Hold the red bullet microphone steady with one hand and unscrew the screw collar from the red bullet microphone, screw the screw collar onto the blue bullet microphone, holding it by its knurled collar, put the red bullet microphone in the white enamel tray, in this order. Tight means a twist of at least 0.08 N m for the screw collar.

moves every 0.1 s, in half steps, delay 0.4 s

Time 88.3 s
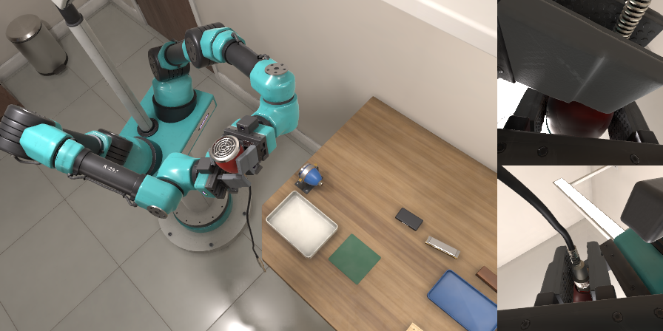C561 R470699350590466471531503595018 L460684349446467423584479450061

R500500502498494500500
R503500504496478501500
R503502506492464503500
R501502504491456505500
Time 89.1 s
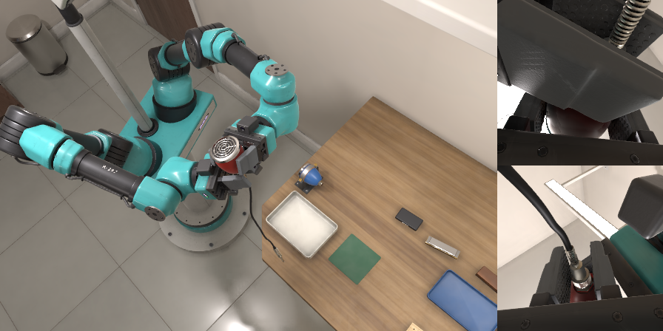C561 R470699351593466485518506598024 L460684349446467423584479450060

R499502510485424508500
R496502511483416511500
R493504509483414511500
R493504507485418508500
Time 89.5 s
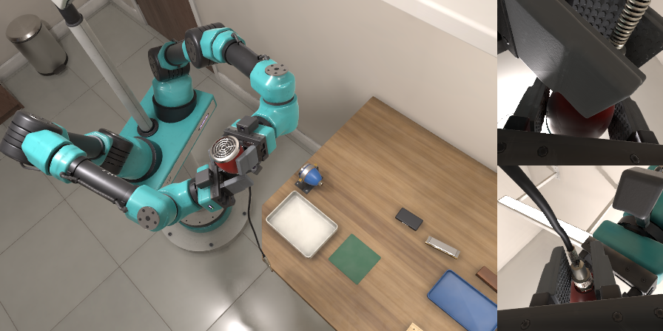C561 R470699352593469521482513597024 L460684349446467423584479450060

R493502507487426506500
R493502507488440504500
R497502505494460503500
R498500502498478500476
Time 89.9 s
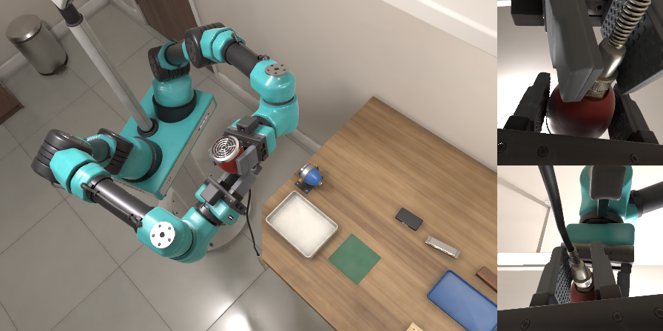C561 R469699354564481574428520567024 L460684349446467423584479450060

hold
hold
hold
R502498500502508498500
